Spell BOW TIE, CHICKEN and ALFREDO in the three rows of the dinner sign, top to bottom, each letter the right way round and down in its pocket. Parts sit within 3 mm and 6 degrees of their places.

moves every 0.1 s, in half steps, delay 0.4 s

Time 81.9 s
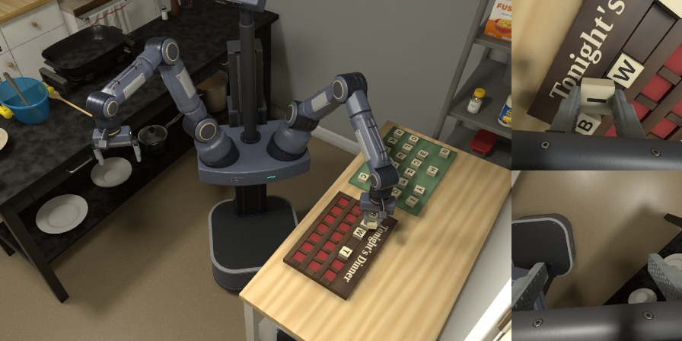C545 R384763521500600500401500488110e418704592 L590817490500600500403500525033e571721556

L431516429497528501500
L451524451497520501500
L474526474500512500500
L492520490500506500500
hold
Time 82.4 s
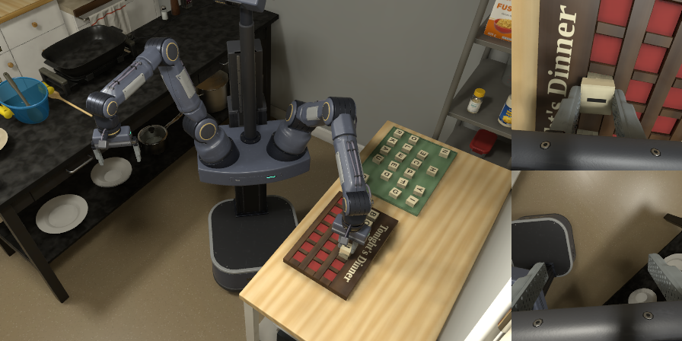C545 R384763521500600500401500488110e418704592 L567819466500600500417500556033e562733540

hold
L501498503
hold
hold
hold
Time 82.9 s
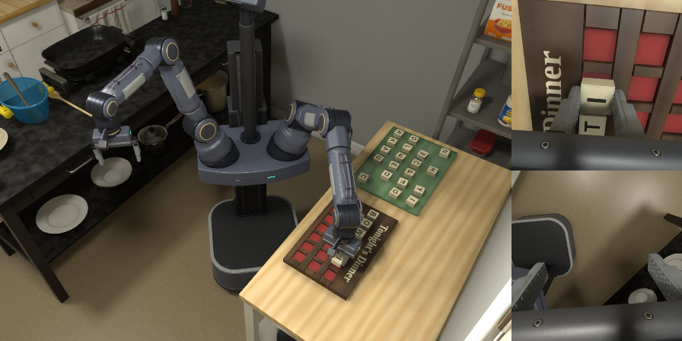C545 R384763521500600500401500488110e418704592 L563823462500600500421500561033e560738536

L502498504
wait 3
L502510501
L502520501
L502524501
L500518500
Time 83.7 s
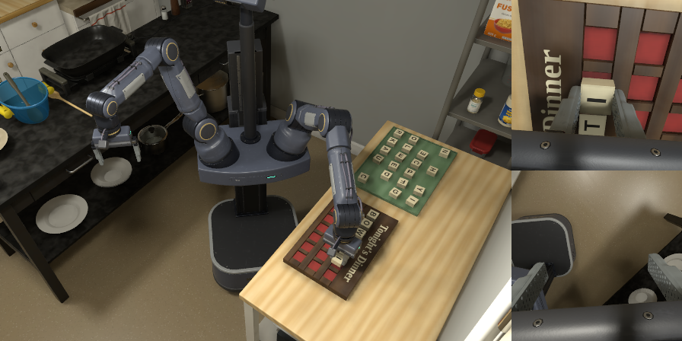C545 R384763521500600500401500488110e418704592 L563823463500600501421500561033e560738536

L499510502
hold
hold
L501500503500500500521
hold
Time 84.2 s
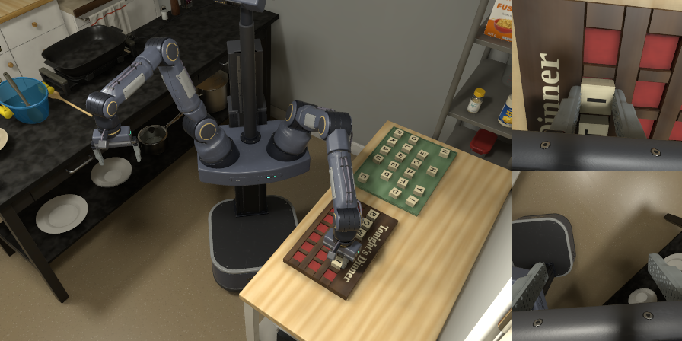C545 R384763521500600500401500488110e418704592 L563828462500600501420500561033e560740535

hold
hold
hold
hold
hold
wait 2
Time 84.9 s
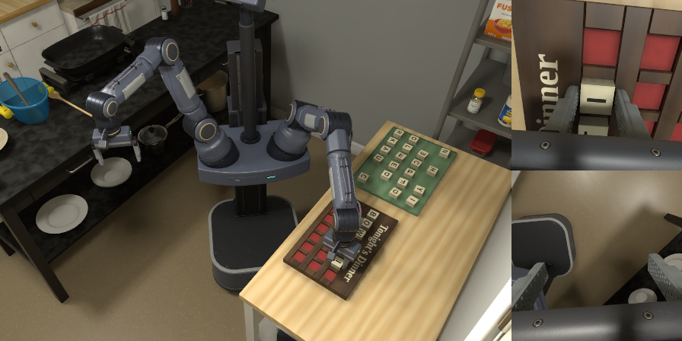C545 R384763521500600500401500488110e418704592 L563828462500600500420500561047e560740535

hold
L502478504
L507460511499498502500
L526452542499492502500e507452537
L547458576500484500500e517434560
L562470602500474500500
L568490610500466500500
L571498614500462500500
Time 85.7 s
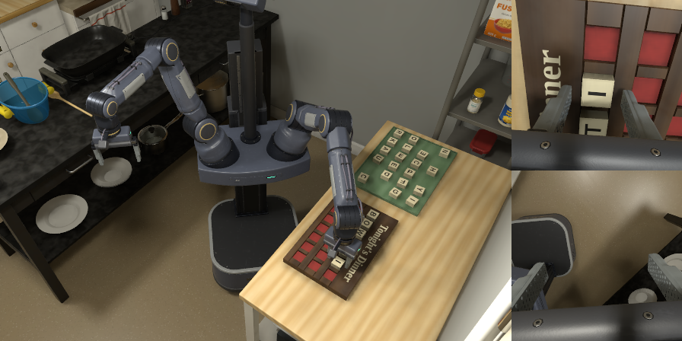C545 R384763521500600500401500488110e418704592 L564824463500600500420500560054e561737537

L569500613500462500500
L571500617503462499500
L567498612503462499500
L571498614500462500500
L570498611500464500500
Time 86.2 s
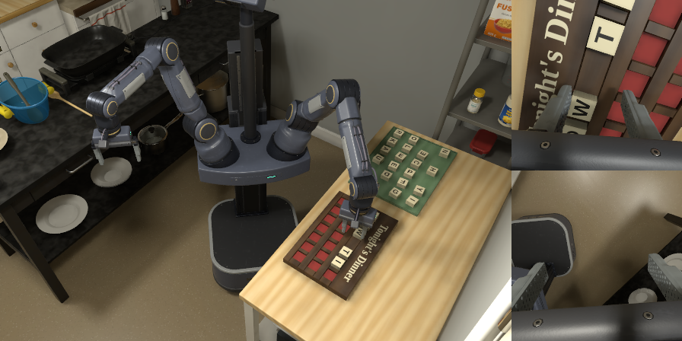C545 R384763521500600500401500488110e418704592 L579818488500600499408500538054e568720556

L568498610502462501500
L567500612502462501500
L569500613500462500500
L569498613501462498500
L569498613501462498500
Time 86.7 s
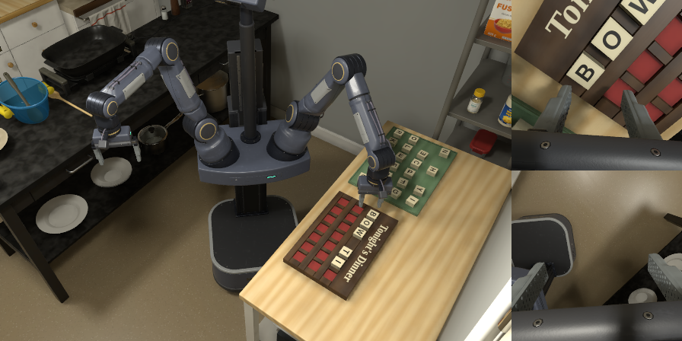C545 R384763521500600500401500488110e418704592 L599818519500600499400500503054e573712576

L570500616500462500500
L568500615502462501500
L567498612502462501500
L565498608501464498500
L566502606501464498500
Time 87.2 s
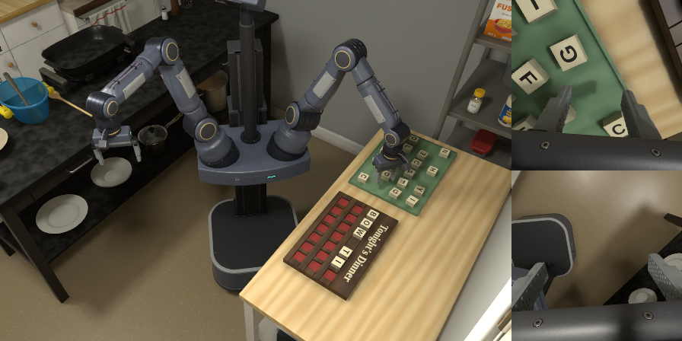C545 R384763521500600500401500488110e418704592 L618818549500600499406500467054e576709591

L556510591500468500500
L545518575500476500500
L529524548501486498500
L515522526501492498500
L504512509
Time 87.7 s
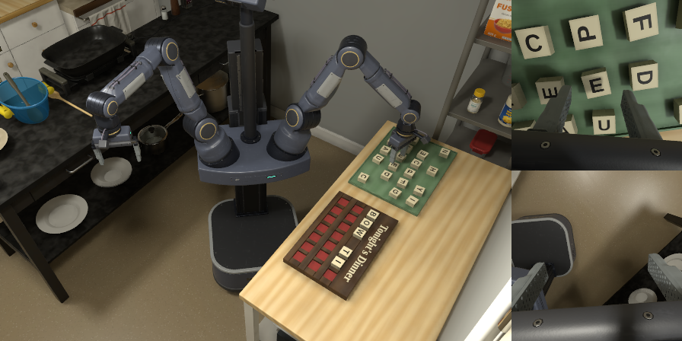C545 R384763521500600500401500488110e418704592 L637818579500600500423500436054e579710594

L501504503
hold
hold
hold
hold
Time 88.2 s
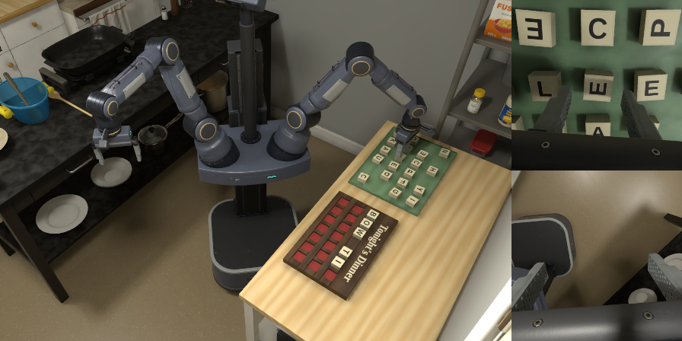C545 R384763521500600500401500488110e418704592 L644824590500600500432500427054e585714591

L497498501
L496498500
hold
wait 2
L500518500
L500534500
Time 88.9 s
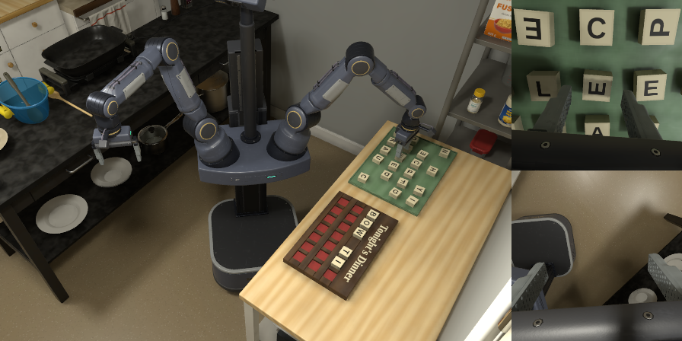C545 R384763521500600500401500488110e418704592 L644824590500600500432500427054e585713591

L500534500
L499522502
L499510502
hold
hold
L499498502500500500470
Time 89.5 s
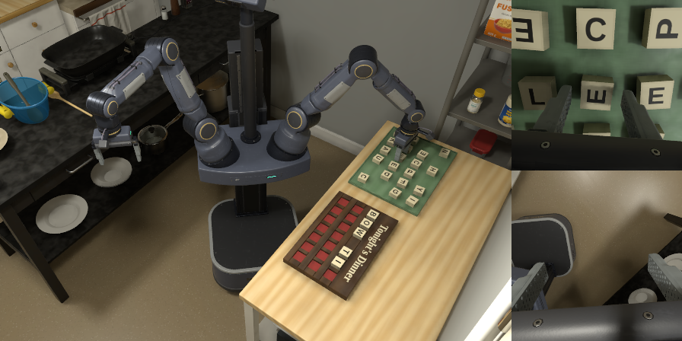C545 R384763521500600500401500488110e418704592 L644829590500600500432500427054e588716589

hold
hold
hold
hold
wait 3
L500496500
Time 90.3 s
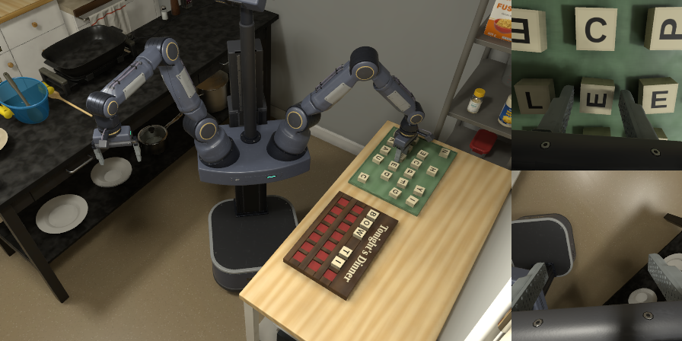C545 R384763521500600500401500488110e418704592 L644831590500600500432500427041e589716588

L500478500
L496458495500502500500
L480440471500508500500
L461434441500516500500
L444456416500524500500
L434484398500530500500
